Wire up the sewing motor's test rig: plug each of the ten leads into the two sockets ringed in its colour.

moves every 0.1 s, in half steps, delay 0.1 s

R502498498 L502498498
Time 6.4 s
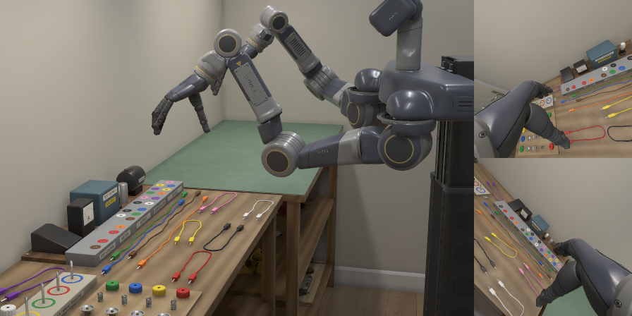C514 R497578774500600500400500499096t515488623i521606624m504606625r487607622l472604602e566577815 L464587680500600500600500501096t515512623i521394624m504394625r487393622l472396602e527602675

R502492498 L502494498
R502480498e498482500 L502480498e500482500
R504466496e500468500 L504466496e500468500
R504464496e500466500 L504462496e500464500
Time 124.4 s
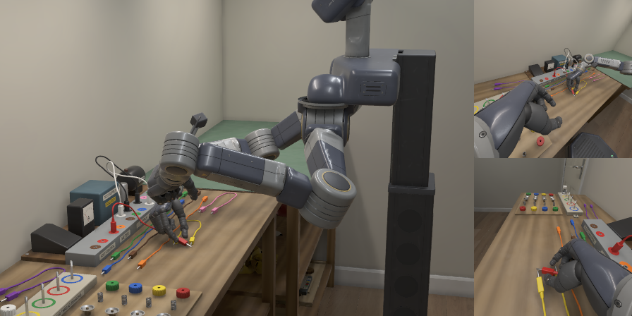C514 R459666703542585469440500420008t515530624i516563624m506543574r490540566l479539560e517623783 L469612622540570559583500444014t515473625i515433625m506457574r490460566l479461559e542603584

R504508500t501509498i501493498m500500498r500500498l500500498
Rt501512497i502491497m500500497r500500497l501500497
R502500502t500509498i501493498
Rt500506499m500500497r500500497
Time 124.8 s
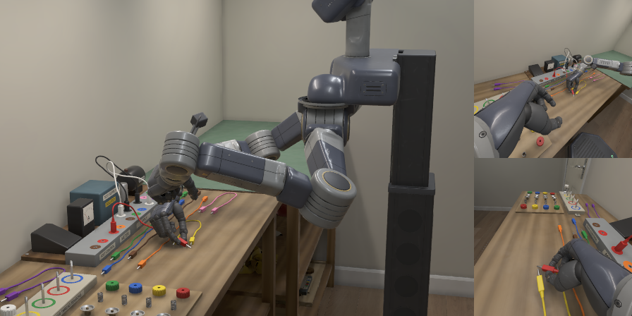C514 R459667703541586469440500420000t516535623i517558623m507543571r490541563l479539557e517623782 L469612622540570559583500444014t515473625i515433625m506457574r490460566l479461559e542603584

Rt500507498m500500497r500500497l500501498
Rt500508498i501493498m500500497l500500498
Rt500509497i501492498m500500497r500500497l500501498
hold
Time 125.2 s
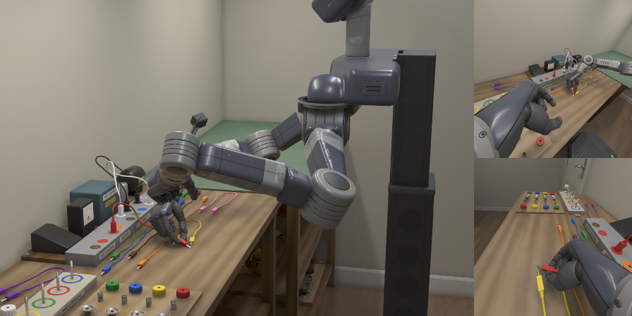C514 R459667703541586469440500420000t516535623i516558624m507543567r490540560l479540554e517623782 L469612622540570559583500444014t515473625i515433625m506457574r490460566l479461559e542603584

Rm500500497r500501498l500501498
Rt501512496i502489496
Rt501515495i502486495m500501498r499501498l500501498
Rt501513496i502488496m500501498
Rt500509497i501492497r499501499
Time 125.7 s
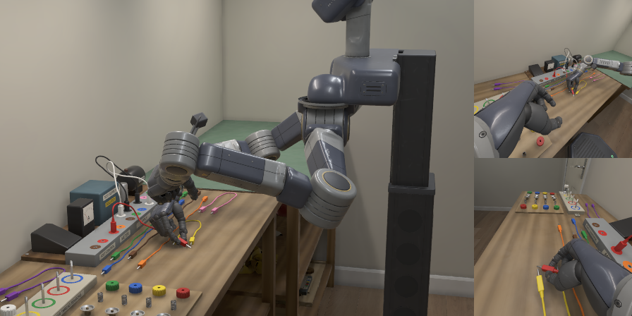C514 R459667703541586469440500420000t516536623i516557624m507544564r490541557l478541551e517623782 L469612622540570559583500444014t515473625i515433625m506457574r490460566l479461559e542603584

Rt501512496i502489496m500501499r500502499
Rt501516494i503485494
R502498500t501519493i503482492
R502492500502500502500t502521491i504479490
R502476498504498504500t501514495i503487495e492482506
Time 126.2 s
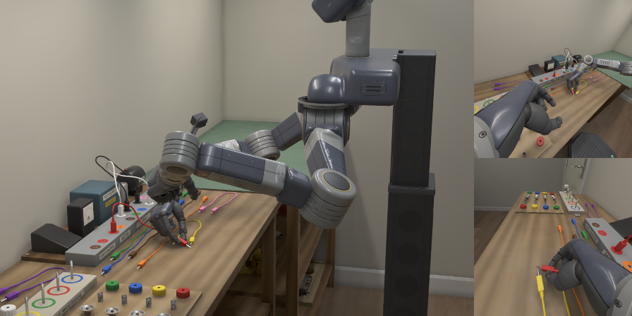C514 R459667703541586469440500420001t516536623i516557624m507545563r490543556l478542551e517623782 L469612622540570559583500444014t515473625i515433625m506457574r490460566l479461559e542603584

R502458494506498508500t501508497i501492497e486474510
R498438482512494518500e480462508
R494428470520492528500i501492497
R486426456526490536500t501511497i501491497
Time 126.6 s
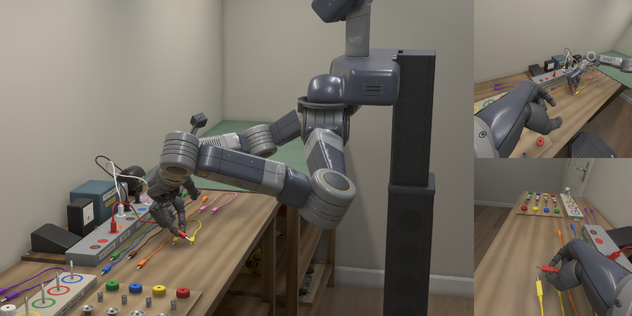C514 R458659702535590475442500418001t515535623i516557624m507545563r490543556l478542551e515618784 L469612622540570559583500444014t515473625i515433625m506457574r490460566l479461559e542603584

R476436450528488540500
R462446448526488542500
R448456454526488544500t502511496i502489496
R434464464524488544500t502514495i503486494e470444442
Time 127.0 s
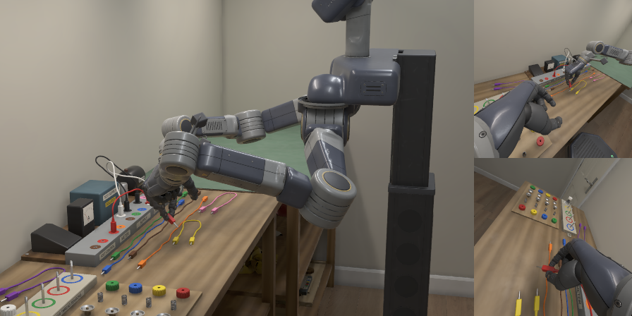C514 R451646692508600496449501414001t515536623i516558624m507545563r490543556l478542551e506605778 L469612622540570559583500444014t515473625i515433625m506457574r490460566l479461559e542603584

R422474476524488544500t502517494i503483493e478452444
R414486488522488546500t502520493i503480492e486470450
R410496498522486546500t503522491i504478490
R412508508520486546500t503525489i505476488
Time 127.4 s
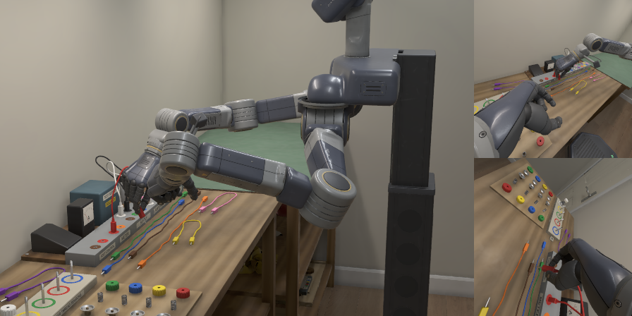C514 R433640686475596514457502410000t515536623i516557624m507545563r490543556l478542551e501595766 L469612622540570559583500444014t515473625i515433625m506457574r490460566l479461559e542603584

R422518514518488546500
R444532516516490540500t503526489i505475488
R464540512512492530500
R482542508506494518500
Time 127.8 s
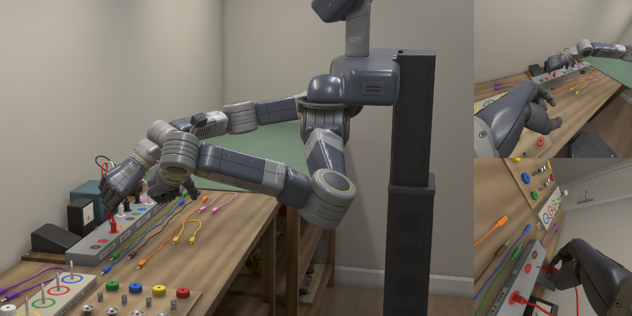C514 R414643688444580523465502406000t515536623i516557624m507545563r490543556l478542551e501596760 L469612622540570559583500444014t515473625i515433625m506457574r490460566l479461559e542603584

R496536504502498508500t502519493i503481492
R502522504t502510497i502489496e502506496
R502508504500500502500
hold
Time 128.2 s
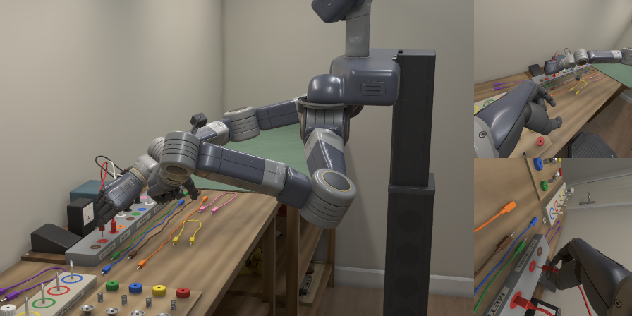C514 R411650689437574524467502406000t515536624i516557624m507545563r490543556l478542551e502600759 L469612622540570559583500444014t515473625i515433625m506457574r490460566l479461559e542603584

hold
R504498502
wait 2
R506504502500500502500
R508508500502500504500
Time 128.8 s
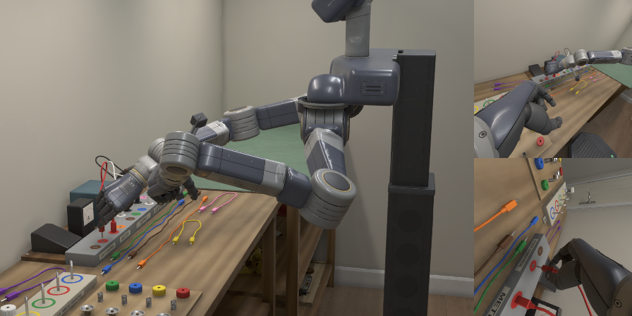C514 R411650689437574524467502406001t516535624i516557624m507545563r490543556l478542551e502600759 L469612622540570559583500444014t515473625i515433625m506457574r490460566l479461559e542603584

R506508500
R504506500
R504508502
R504508502
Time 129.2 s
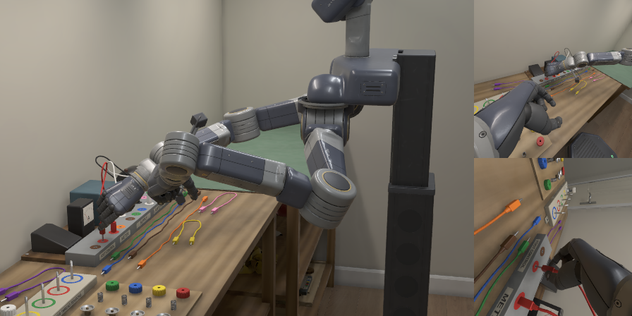C514 R411652689435572524467502406001t516535624i516557624m507545563r490543556l478542551e502601759 L469612622540570559583500444014t515473625i515433625m506457574r490460566l479461559e542603584

R504506502
hold
hold
hold
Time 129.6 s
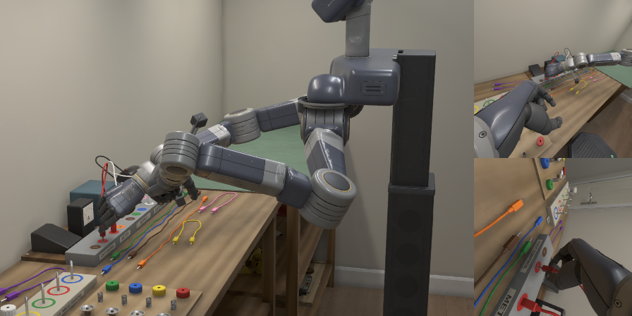C514 R412654689435572524467502406001t516535624i516557624m507545563r490543556l478542551e502602759 L469612622540570559583500444014t515473625i515433625m506457574r490460566l479461559e542603584

hold
R500502504500500492500t501514495i502487495
R500508506500502482500t502520492i503481492
R502512506500502480500t503525489i504476489
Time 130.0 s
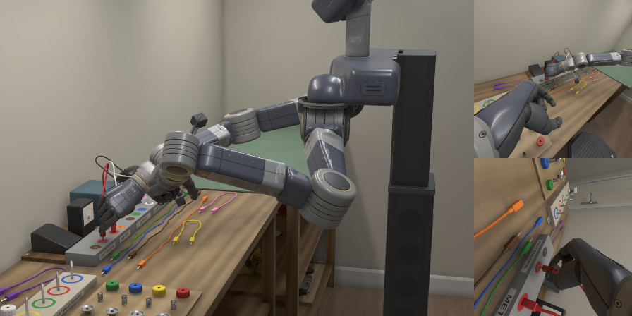C514 R411654689437574524467503406001t515535624i516557624m507545563r490543556l478542551e502601758 L469612622540570559583500444014t515473625i515433625m506457574r490460566l479461559e542603584

R504514506500500480500t505529486i506472485
R504518508500500486500t506533484i507468482
R506520510t505536480i507464478
R508522512t506540476i509461474
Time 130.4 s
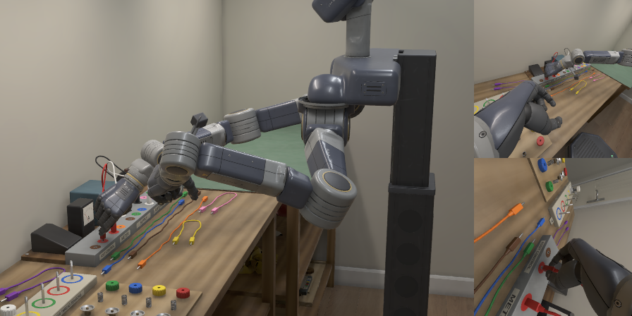C514 R411656689447581524467507406000t516537623i516557624m507545563r490543556l478542551e502601754 L469612622540570559583500444014t515473625i515433625m506457574r490460566l479461559e542603584

R508526516t507541475i509459472
R508532518
R508534518t508538477i510457471
Rt509538476
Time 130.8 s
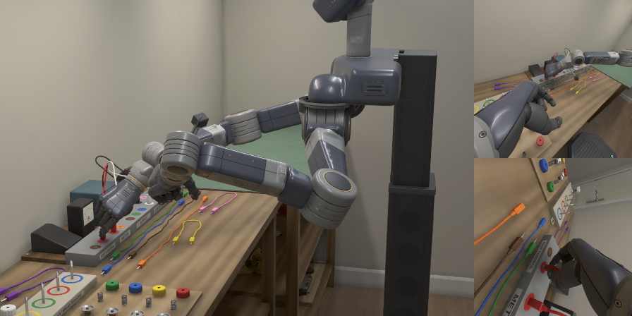C514 R412657690446581523468505406000t513541622i516561625m507545563r490543556l478542551e502602755 L470611622539571559583500444014t515473625i515433625m506457574r490460566l479461559e542603584

R506528514
hold
hold
hold
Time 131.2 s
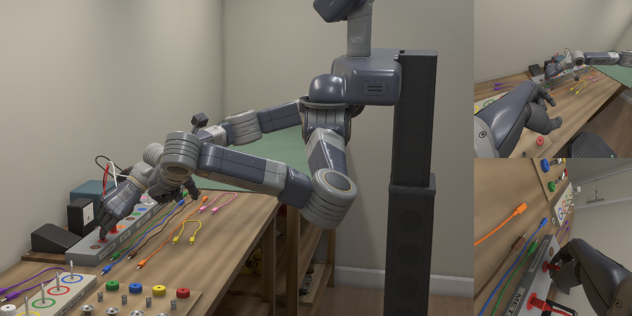C514 R412657690446581523468505406000t510543621i515563625m507545563r490543556l478542551e502602756 L469612622539570559583500444014t515473625i515433625m506457574r490460566l479461559e541603584

hold
R504522510t510534480i510453472
R502520508t509525487i508462481m500500502r500499502l500499501
R500510502502500498500t506504499i503482495m500499506r500498506l501499503
R500500496500500500500t505489503i500498500m500497508r500496507l501498507
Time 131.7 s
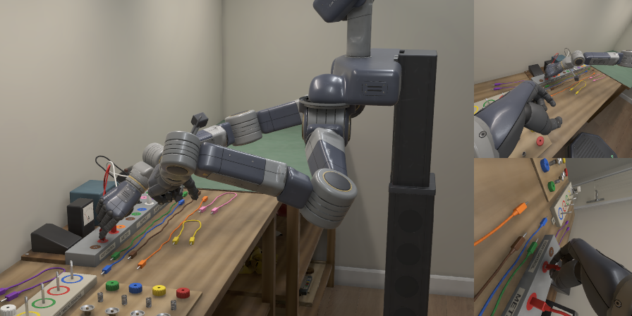C514 R412657690446581523468505406000t510542621i515563625m507545564r490543557l478541551e502602755 L469612622539570559583500444014t515473625i515433625m506457574r490460566l479461559e541603584

R498492496498502500500t505488503i500502500m499499508r500498507l500499505
R498480498496502502500t504490502l500499502
R498470500494500502500m500501503r500501503l500500502
R500470502494500502500t500499500m500500502r500500502
